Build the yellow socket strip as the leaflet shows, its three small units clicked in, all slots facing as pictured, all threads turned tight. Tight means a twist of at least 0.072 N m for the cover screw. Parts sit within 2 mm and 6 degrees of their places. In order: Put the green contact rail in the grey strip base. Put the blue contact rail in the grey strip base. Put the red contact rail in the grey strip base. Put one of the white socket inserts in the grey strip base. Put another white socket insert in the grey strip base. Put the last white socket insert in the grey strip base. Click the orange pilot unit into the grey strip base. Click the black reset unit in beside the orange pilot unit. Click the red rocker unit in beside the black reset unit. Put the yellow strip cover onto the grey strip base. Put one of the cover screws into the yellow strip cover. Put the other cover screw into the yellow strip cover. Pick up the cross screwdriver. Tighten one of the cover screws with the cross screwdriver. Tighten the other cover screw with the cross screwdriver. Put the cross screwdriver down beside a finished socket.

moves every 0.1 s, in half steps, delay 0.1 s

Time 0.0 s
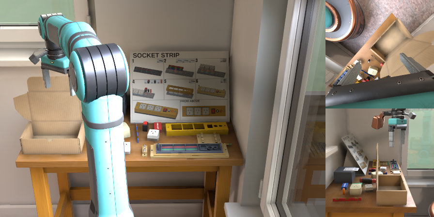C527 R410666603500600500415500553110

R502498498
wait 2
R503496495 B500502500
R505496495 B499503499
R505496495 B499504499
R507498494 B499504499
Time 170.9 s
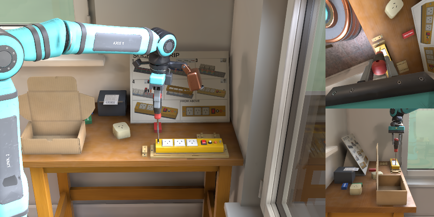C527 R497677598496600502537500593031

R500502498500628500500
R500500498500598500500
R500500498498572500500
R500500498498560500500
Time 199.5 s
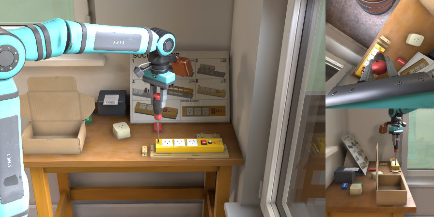C527 R497678598497600497430500571031

R500502500500656498500
R500502498500658498500
R500502498498658498500
R500502498498658498500
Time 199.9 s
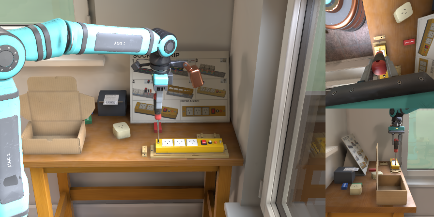C527 R497678598496600500501500600031

R500502498498658500500
R498498498500468500500
hold
hold
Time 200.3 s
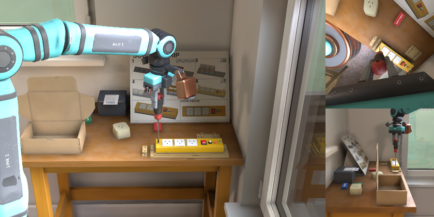C527 R497678598497600503566500575031

hold
hold
R498500498502490498500
R498502500502512498500
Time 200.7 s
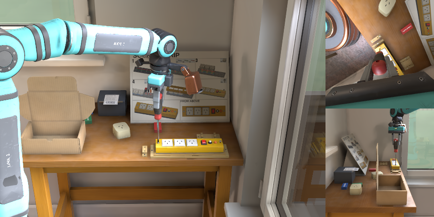C527 R497678598496600501533500594031

R498502500500526498500
R498502500500534500500
R498502500500528500500
hold
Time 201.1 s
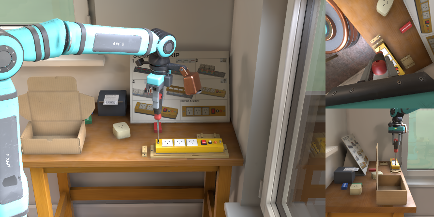C527 R497678598497600502541500591031

hold
hold
hold
hold
R498500500500496500500
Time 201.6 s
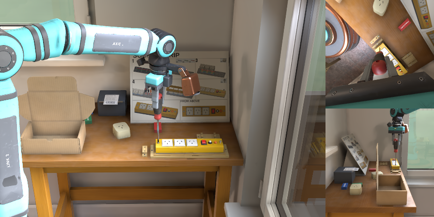C527 R497678598497600502547500588031

R498498500500492500500
hold
hold
R500498498502498500500
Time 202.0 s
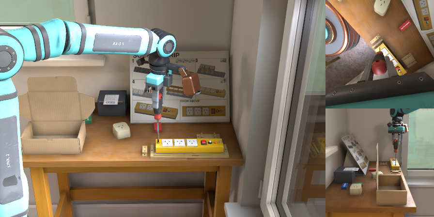C527 R497678598497600502544500590031

hold
hold
hold
R498494500500498498500
R498490500
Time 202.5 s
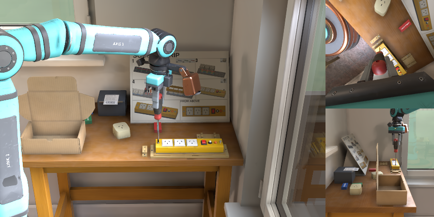C527 R497678598496600502544500590031

R498486498
R498482498502498500500
hold
hold
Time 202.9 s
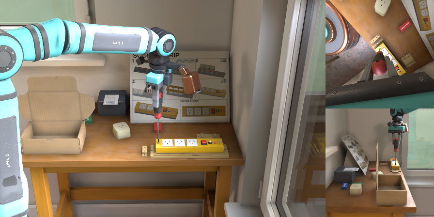C527 R497677598497600502543500590031

hold
hold
R500490498
R502484500500496500500
R514474499500474500500
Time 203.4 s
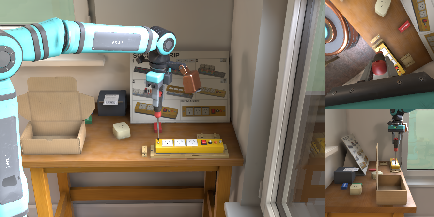C527 R497676598497600502542499591031

R531468499500446500500
R547468500500414502500
R555474500500392502500
R559480499500380502500
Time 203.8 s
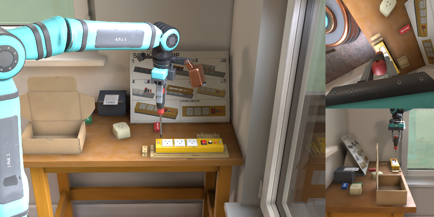C527 R501671598496600501515499599031

R559486499500374502500
R561488498500372502500
R561490498498370502500
R561492498498370500500
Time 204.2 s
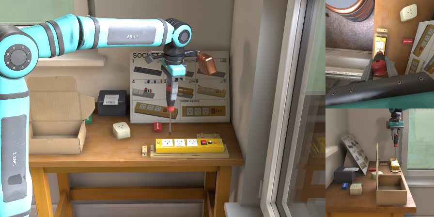C527 R510669598495600498459499591031

R561494498498368500500
R561496498498368500500
R561496498498370500500
R561498498498370500500
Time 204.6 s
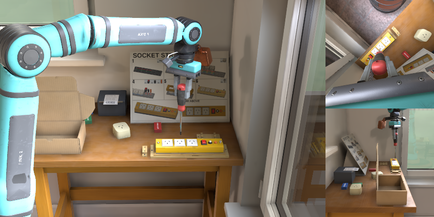C527 R519669598497600494411500545031

R561496498498370500500
R563498498498370500500
R564498500496370501500
R564500502496370499500
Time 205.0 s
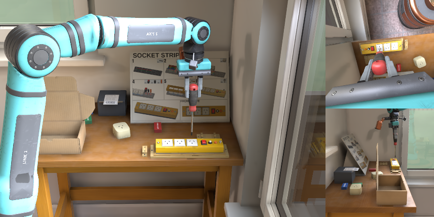C527 R529669598501600492402499478031

R564502502498370498500
R566504503498370498500
R566506501498370498500
R564508504499374496500
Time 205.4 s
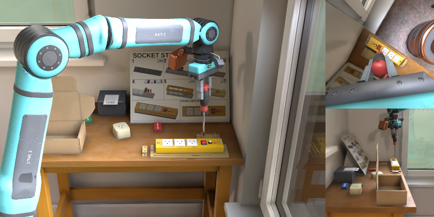C527 R539670598506600494438499422031

R562512504499384496500
R554516502499410496500
R541520501500436498500
R527516502
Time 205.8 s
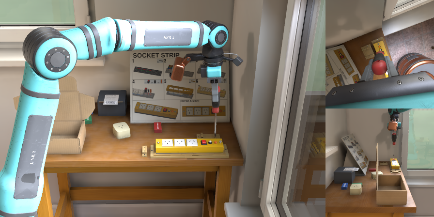C527 R550672598510599499499499400031

hold
hold
R498496498500496498500
R498496498
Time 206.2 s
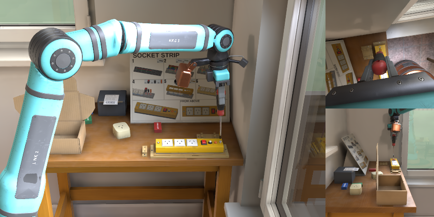C527 R552674599510599500510499401031

hold
hold
R498504500
R498512500
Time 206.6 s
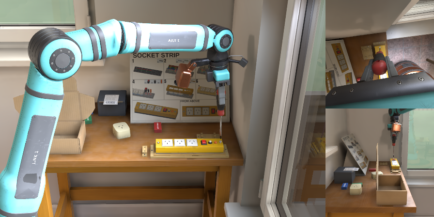C527 R552674598511599500511499401031

R498518500
R498520500500508500500
R496514501504546501500
R496508501506590501500
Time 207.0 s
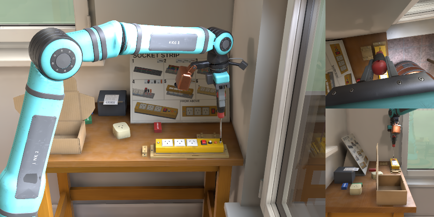C527 R552677599511599500506499400031

R496504501508626500500
R496504501511646502500
R496504499513654501500
R496504499513656501500
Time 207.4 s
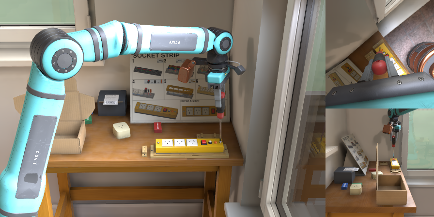C527 R552677599510599497450503413031

R496504501513656501500
R498504500513656501500
R498504500510630500500
R498504500506586501500
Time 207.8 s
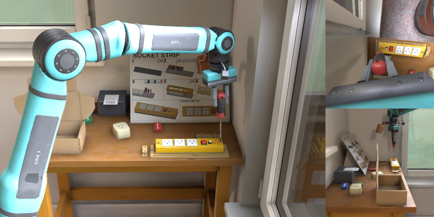C527 R552677599507600496401506485031

hold
hold
hold
hold
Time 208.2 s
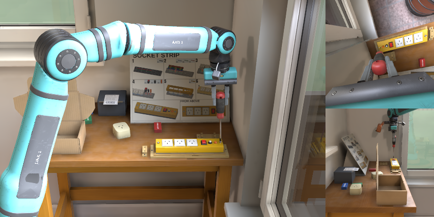C527 R552677599506600496400506504031

R496502501502496500500
R496492501500474500500
R496484501498444500500
R498480500496410499500
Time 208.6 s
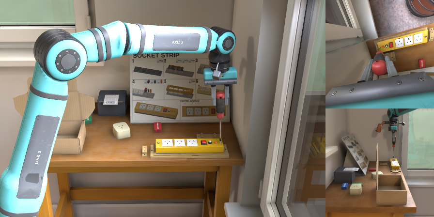C527 R552677599506600496400506499031

R498482498494386499500
R498488498492370500500
R498494498490364500500
R498496500490362500500
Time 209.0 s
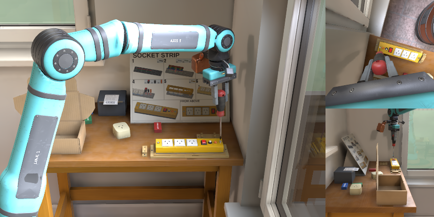C527 R552675599509600497417506444031

R498496500490360500500
R498496500490360500500
R498496500489366498500
R498496500492400500500
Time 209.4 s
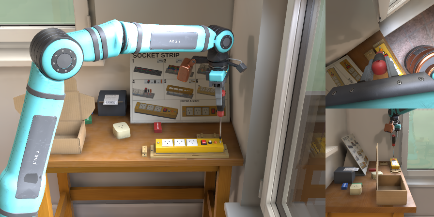C527 R552675599510600499476501403031

hold
hold
hold
R498496498500496498500
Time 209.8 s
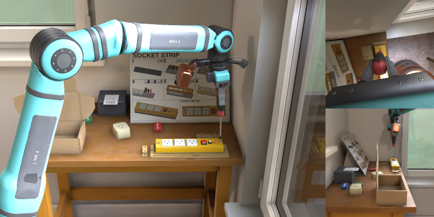C527 R552675599510599500510499400031

hold
hold
hold
R497500503
R497506503
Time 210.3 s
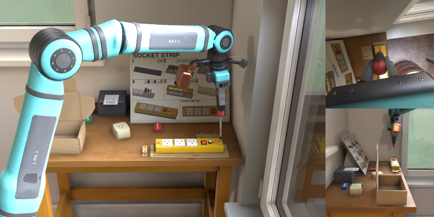C527 R552675599511599500511498401031

R497512503
R497516503502508500500
R496512501504544501500
R496506501506590501500
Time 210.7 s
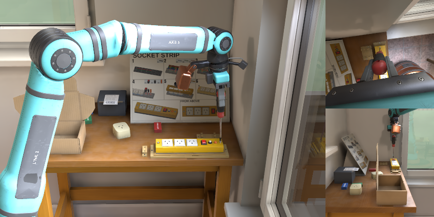C527 R552677599511599500510499401031

R496504501510626500500
R496504501513646501500
R498504500513654501500
R498504500513656501500
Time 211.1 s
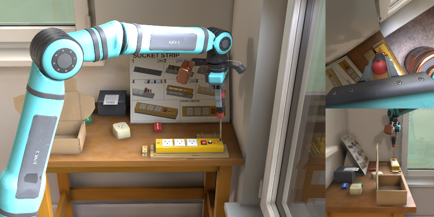C527 R552677599511599497459502409031

R498504500513658501500
R496504501512656499500
R496498501510612500500
R496486501506542499500
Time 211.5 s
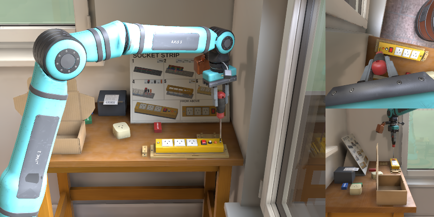C527 R552677599508600495406506468031

R496482501500464500500
R496480501496406499500
R496484499494372499500
R498492498490358500500
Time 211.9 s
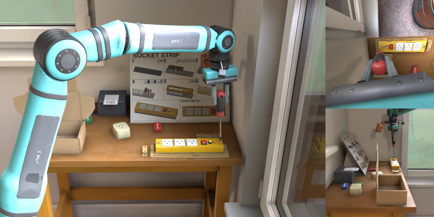C527 R552675599508600497407506464031

R500496500490352500500
R500498500488350501500
R498498500490352500500
R498500500490374500500
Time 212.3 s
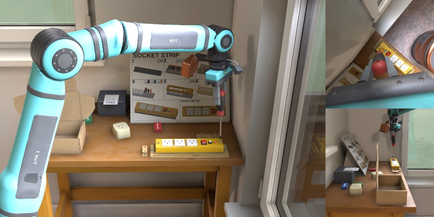C527 R552675599510599498450503414031

R498504500492404500500
R498510500496440499500
R498514498498476498500
R496512499502532500500
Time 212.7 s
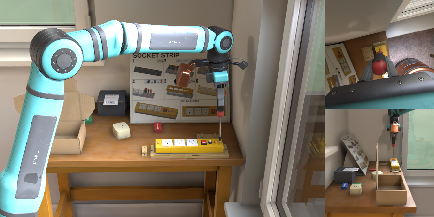C527 R552676599510599500507499400031

R496506499506586501500
R496504501510626500500
R496504501511646502500
R496504501513654501500
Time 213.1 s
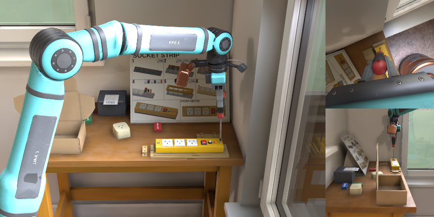C527 R552677599511599498477501403031

R496504501513658501500
R498504500513658501500
R498504500513658501500
R498498500510612500500
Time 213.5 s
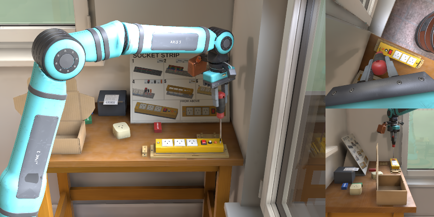C527 R552677599509600496414505449031

R496486501504542499500
R496482501500464500500
R496480501496408499500
R496484499494374499500
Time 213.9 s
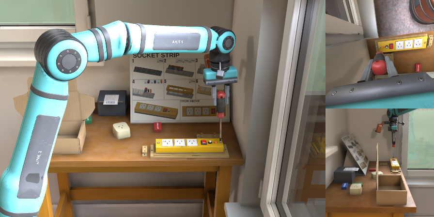C527 R552676599507600495401506485031

R498492498492358500500
R498496500490350500500
R498498500488348501500
R498498500488352501500
